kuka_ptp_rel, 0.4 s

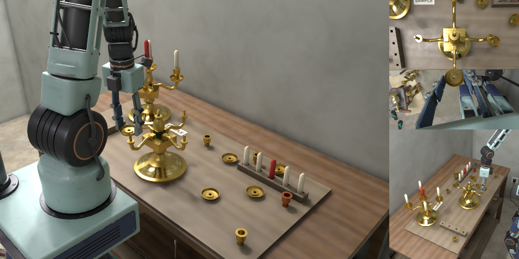R joints -11 15 29 129 -14 37 35, 322 220 1021, 3 0 -100, 26 -96 1, 53. Torso joints 441. Base. Camera -275 -616 1613, 62 60 -51, 70 -71 1

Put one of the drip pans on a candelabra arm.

PTP_REL {A1 0.05, A2 1.29, A3 -0.64, A4 0.85, A5 -0.82, A6 -2.48, A7 0.11}
GRIP(43.2)
